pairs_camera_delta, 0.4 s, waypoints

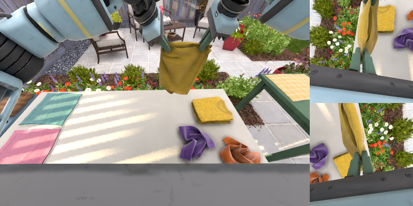R 180 -220 404, -17 31 94, 0 -95 31, 7. L 46 -217 405, 53 28 80, -1 95 -32, 7. Base. Head 0 52. Camera 1363, 0 -62 -78

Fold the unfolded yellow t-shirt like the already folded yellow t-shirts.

R: position x=+0 y=+0 z=+0 rotation rx=+0.1 ry=+0.0 rz=+0.0 grip=-2 | L: position x=+0 y=+0 z=+0 rotation rx=+0.1 ry=+0.0 rz=+0.0 grip=-3 | base forward=+0 left=+66 turn_left=+0.0 | head pan=+0.1 tilt=+0.0
